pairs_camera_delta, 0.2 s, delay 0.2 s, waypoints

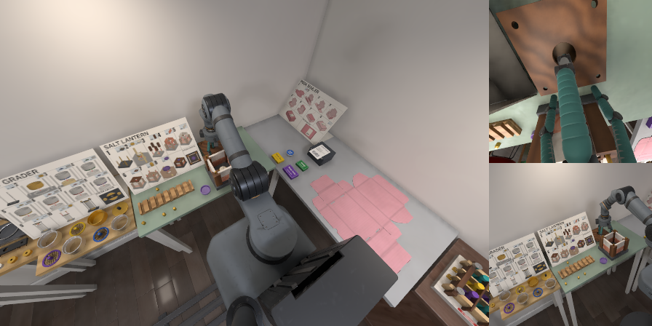R -178 -72 1049, 0 59 81, 49 -70 51, 97. Base. Camera 840, 0 -59 -81

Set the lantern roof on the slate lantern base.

position x=+0 y=+1 z=+2 rotation rx=-0.1 ry=-0.8 rz=-0.5 grip=-27 | base forward=+0 left=+1 turn_left=+0.0
